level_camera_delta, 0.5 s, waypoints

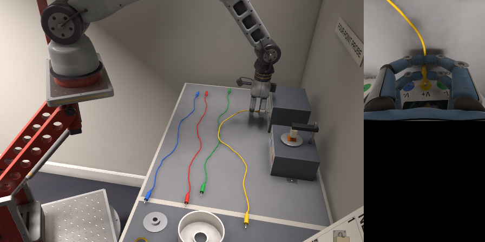R 292 636 987, -1 100 0, 25 0 97, 0, tips 19 -6 130, 18 7 130, -18 10 129, -18 -10 129. Base. Camera 675, 0 56 83, 100 -1 0

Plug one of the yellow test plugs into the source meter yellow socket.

R518499496500500500500t500519485i500472476m500474480r500527480 B500500500
